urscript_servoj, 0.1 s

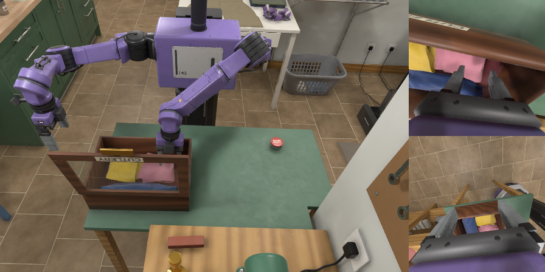R joints 84 72 117 90 -35 -145 -15, 493 -447 224, 0 0 -100, -100 -1 0, 92. L joints 124 -10 49 89 -44 -55 94, 468 -93 64, 19 -5 -98, -1 100 -5, 55. Torso joints 757. Base. Camera 1131 8 931, -68 2 -73, -1 100 4
servoj([1.4611, 1.2518, 2.0429, 1.5765, -0.6061, -2.5226, -0.2701]) # right
rq_move(4) # right
servoj([2.1641, -0.1773, 0.8612, 1.5514, -0.7604, -0.9567, 1.6435]) # left
rq_move(105) # left
set_torso([0.757])
set_base([0.000, 0.000, 0.0000])

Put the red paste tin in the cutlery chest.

servoj([1.4592, 1.2532, 2.0438, 1.5784, -0.6079, -2.5201, -0.2715]) # right
servoj([2.1823, -0.1605, 0.8849, 1.5489, -0.7240, -1.0199, 1.6400]) # left
rq_move(92) # left
set_base([0.000, 0.000, 0.0003])
